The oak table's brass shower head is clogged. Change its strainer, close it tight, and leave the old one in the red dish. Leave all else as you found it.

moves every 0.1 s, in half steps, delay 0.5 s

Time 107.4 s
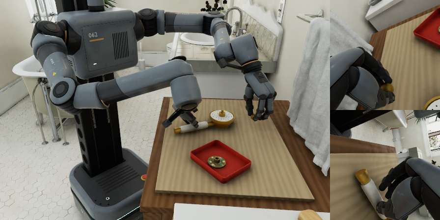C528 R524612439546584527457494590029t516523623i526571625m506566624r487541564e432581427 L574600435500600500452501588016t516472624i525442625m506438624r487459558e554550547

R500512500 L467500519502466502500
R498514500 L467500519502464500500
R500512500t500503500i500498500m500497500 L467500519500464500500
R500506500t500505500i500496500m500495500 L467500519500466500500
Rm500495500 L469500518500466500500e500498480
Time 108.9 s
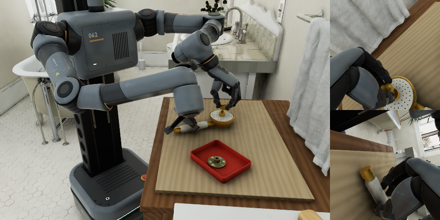C528 R525615440544584532458488590026t517523623i525567624m506564625r487541566e434582428 L552601447500600500403500525016t516472624i525442625m506438624r487458556e554552542

Ri500496500m500502500
Ri500496500
Rt500507499i500498499m500497499 L498498502
Rt501519496i499493497m500491496r500500498
Rt503529491i499488495m500487494r500500497 L498498502
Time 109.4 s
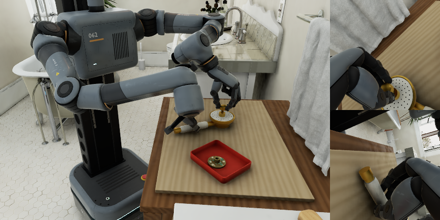C528 R525615440544584532458488590021t517522623i525561624m506557625r487541566e434582428 L552601447500600500403500525016t516472624i525442625m506438624r487458556e553552542

Rt504530490i499485494m500487494
Rt503524493i499487496m500489496r500500497
Rt502521494i499488496m500490496r500500497
L500502498t504472490i499514495m500512495r500499500
Rr500500497 L499508496t504474491i499513495
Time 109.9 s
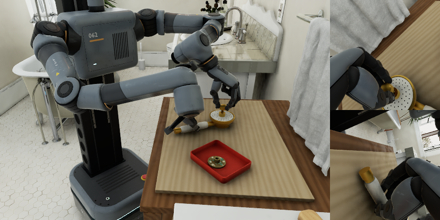C528 R525615440544584532458488590016t516525623i525559624m506556623r487541565e434582428 L552601447500600500403500525016t516472624i525442625m506438624r487458556e554552542

Rt503523493 L497512496t503475492i499512496m500511496
Rt503526492i499486495m500489495r500501497 L498512498t503477492m500510495
Rt503529490i499485494m500488493 L500510500t503478493i499512496
Rt503523493i499488495m500490495r500501498 Lm500510495
Rt503522494i499489496m500491496r500501499 Lt502479493m500510496
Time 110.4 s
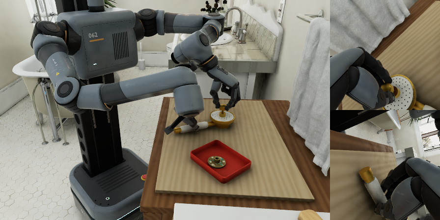C528 R525615440544584532458488590016t516525623i525559625m506556624r487541560e434582428 L552602447500600500403500525016t516472624i525441625m506438624r486457556e553552541

Rt503525492i499488495m500490494r500501499 Li499512495
Rt503528491i499486495m500488494 Lt502480494i499511496
Rt504531489i499485494m500487493 Lm500509496
L500500500
L498502500500510500500
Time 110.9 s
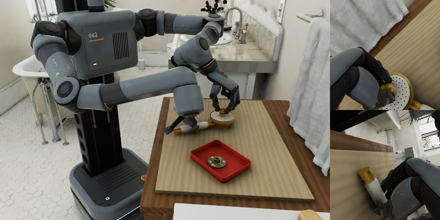C528 R525615440544584532458488590016t516525623i525559625m506555624r486543556e434582428 L552604447500600500403500525016t516472623i525441625m506437624r486457556e553553541

L498502500500530500500
L498502502500556500500
L496502503500582500500e508480570
L496502503500598500500
L497502505500604500500
Rt503527491i499486494m500488494 L497502505500602500500
L498502502500594500500e497468527
Rt503521494i499489496m500491495 L498502502500588502500
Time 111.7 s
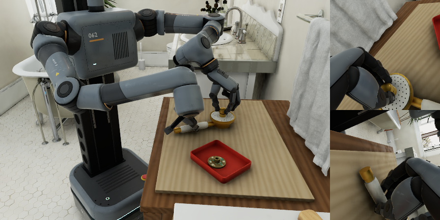C528 R525615440544584532458488590015t517525623i525559625m506556624r486543556e434582428 L551604447500600500415500553016t516472623i525441625m506438624r486457556e555551551

L501504504500582502500
L501504504500582500500
L501504504500584500500e502508461
L500504502500592500500
L500502502500600500500
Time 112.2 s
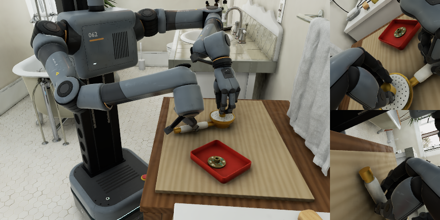C528 R525615440544584532458488590016t517525623i525559624m506556624r486543556e434581428 L551604448501600501490499600016t516472623i525441625m506437624r486457556e554544561

L503504504502602500500
L503504504502604500500e485524401
L502504502502606500500
L502504502502600500500
Rt502522493m500490495 L500504502502580500500e469498416
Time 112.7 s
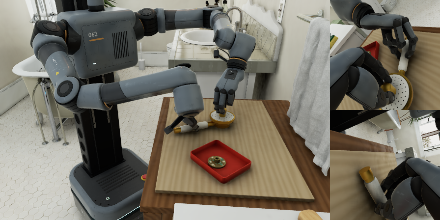C528 R525615440544584532458488590016t517525623i525559625m506556624r486543556e434582428 L551604448500600499565500576016t516472623i525441625m506437624r486457556e554548549

Rt503525492i499486494m500489494 L500504502504556499500
Rt503528491i499485494m500488494 L500504502504528497500
Rt503529490m500487493
L501502504502502498500
Rt503530490i499484494
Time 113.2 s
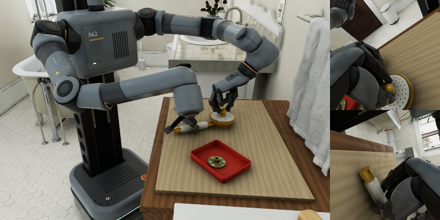C528 R525615440544584532458488590016t517525623i525559625m506556624r486543556e434581428 L551604448499600499600501493016t516472623i525441625m506438624r486457556e548552525

L500504502t501487497i500507498m500506499
Lt500497500i500502500m500501500
Rt504530489 Lt500501500i500499500m500499500
Lt500501500i500498500m500498500
Lt500501500i500498500m500498500
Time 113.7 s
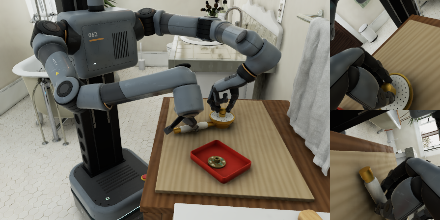C528 R525615440544584532458488590015t517525623i525559624m506556624r486543556e434582428 L551604449499600499597500474016t516472623i525441625m506438624r486457556e547552521

Lt501501500i500497500m500498500
Lt501506500i501491500m500493500r500501502
Lt501508499i501488499m500492500r500502506
Lt500505499r500503507
Lt500500499r500501506
Lt500498500r500500504
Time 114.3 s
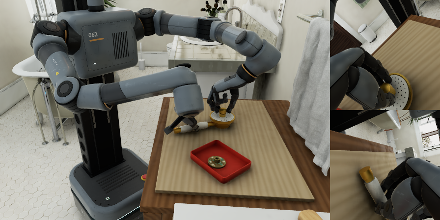C528 R525615440544584532458488590015t517526623i525559625m506556624r486543556e434582428 L551604449500600500597500474022t516475624i525439625m506435624r486457556e547552521

Lr500500503
hold
L502500498
L503500495
L503500495
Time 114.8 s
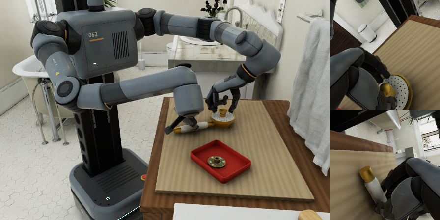C528 R525615440544584532458488590015t517526623i525559625m506556624r486543556e434582428 L551604449500600500597500475038t517481623i526427624m506427624r487460564e547552521

L503500495500494500500
L502498498500474500500
L500498500500448500500
L498500502500422500500
Re500498500 L498500502498404500500e534492599
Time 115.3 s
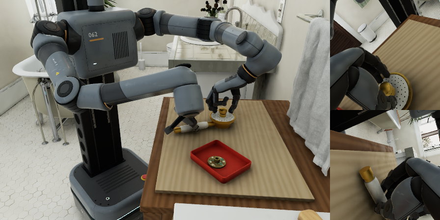C528 R525615440544584532458488590015t517526623i525559625m506556624r486543556e434582428 L552604448500600500597500474037t517480623i526427624m506427624r487460566e546552520

L498498502498396500500
L498498502498394502500
L498500500498394502500e509470598
L498500500498398500500
L496500501498408500500
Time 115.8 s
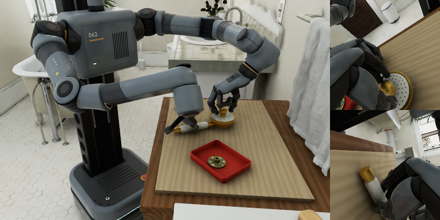C528 R525615440544584532458488590015t517526623i525559625m506556624r486543556e434581428 L552604448501600501596499529037t517480623i526427624m506427624r487460566e552552535

L496500499498416500500
L498500498498420500500
L496500499498420500500e500516518
L498498498498418500500e503542506
L500500498498408500500
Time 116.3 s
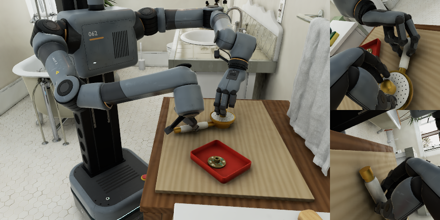C528 R525615440544584532458488590015t517526623i525559625m506556624r486543556e434581428 L552604448500600501533499595037t517480623i526427624m506427624r487460566e554544558

L499500496500400500500
L499500496500396500500
L500498498500398500500t500498500i500501500m500502500e498520425
L502498498500416498500t500495500i500503500m500505500
L500500498502440498500
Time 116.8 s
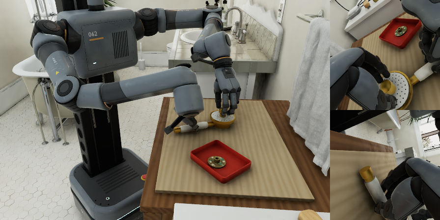C528 R525615440544584532458488590015t517526623i525559625m506556624r486543556e434581428 L551604448499600500456499590037t517480623i526427624m506427624r487460566e554549560

L500500500502468500500t500496500i500504500m500505500
Lt500497500m500505500
L500500500t500497500i500503500m500505500
Lt500497500i500503500m500505500
Lt500497500i500503500m500499500
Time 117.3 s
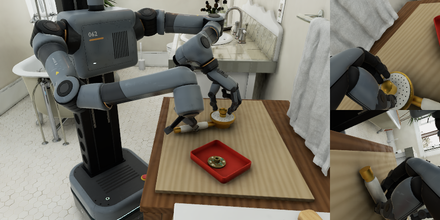C528 R525615440544584532458488590015t517526623i525559625m506556624r486543556e434581428 L551604447500600499405500530030t517476623i526429624m506431624r487460566e554554543

Lt500496500i500503500m500499500
L498500500500502500500t500501500i500499500m500501499
L500500500500520500500t500494498i500502499m500505498r500500499e504486520
L500500502500546500500t501487496i499507498m500509497r500500497
L500500502500572500500i500506499m500507498
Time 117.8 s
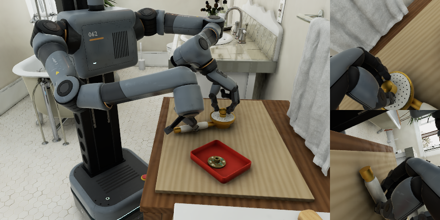C528 R525615440544584532458488590015t517526623i525559625m506556624r486543556e434581428 L551604447500600500403500526021t517472623i525433624m506435625r487460566e553555542

L500500502500594500500t501489497r500500497
L500500502500604500500t501487497i500506499m500507498r500500497
L500500500500604500500t501485496i499507498m500508497r500500497
Rt503529490i499483493m500486493e498500500 L500500500500596500500t501484495i499508498m500509497r500500497e498468529
L500500500500588502500r500500497
L502500500500584502500m500509496
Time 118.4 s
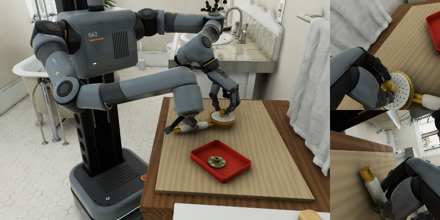C528 R525615440544584532458488590015t517526623i525559625m506556624r486543556e434581428 L551604448500600500422500562018t517470623i525434624m506437624r487460564e555551554

L502500500500584500500r500499498
L502500500500586500500e502506461
L500500498500594500500
L500500498500602500500m500508497r500499499
L500500500502606500500e492526408
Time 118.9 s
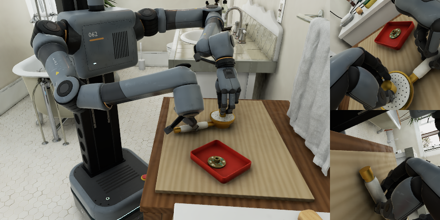C528 R525614440544584532458488590015t517526623i525559625m506556624r486543556e434581428 L552604448500600501500499600017t517469623i525435624m506438624r487460559e554545561

L498500500502606500500
L498500500502606500500
L498500500502604500500t500488496i500505498m500506497r500499500
L498500500502584498500t500496499i500502499m500502499e466496411
L498500500502560498500t500501500i500499500m500499500r500501500
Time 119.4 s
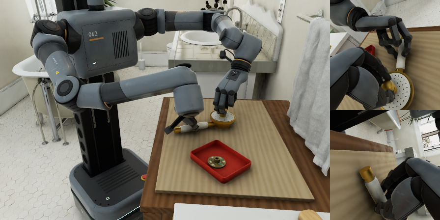C528 R525614440544584532458488590015t517526623i525559625m506556624r486543556e434581428 L552604448500600499576501565016t518469623i525435624m506438624r487458557e554551544

L498500502504532497500i500498500m500498500r500501500
L501500504504508497500t500501500i500498500m500498500
L501500504502482498500t500501500i500497500m500497500
L500500502500456500500t500504500i500495501m500493500r500500502
L500500502500426500500t500505500r500501505
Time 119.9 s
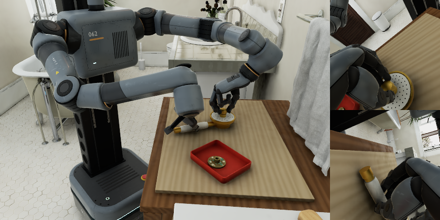C528 R525614440544584532458488590015t517526623i525559625m506556624r486543556e434581428 L552604447499600499599501484018t517471623i525435624m506438624r486457557e546552521

L500500502500406500500t499504500r500502506e535490597
L499500504500396500500r500501506
L496500503500394502500r500500505
L498500500498394502500
L498502500498396500500r500500502e504466585
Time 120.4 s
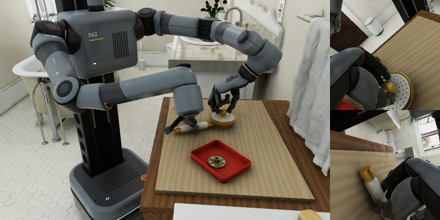C528 R525614440544584532458488590015t517526623i525559625m506555624r486543556e434581428 L552604447500600500600500498028t518475623i526430624m506431624r487459558e550553528

L498502500498404500500
L498500500498416500500
L498500498498420500500
L496500499498420500500e499516516
L496500499500418500500e504540507
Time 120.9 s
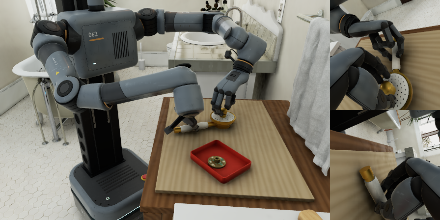C528 R525614440544584532458488590015t517526623i525559625m506555624r486543556e434581428 L552604448500600501558499581032t517478623i526429625m506429624r487460566e555547554

L500500498500410500500
L501500496498402500500
L501500496500396500500
L502500498500396500500t500499500i500502500m500501500
L502500498502412498500t500495500i499506500m500504500e494518428
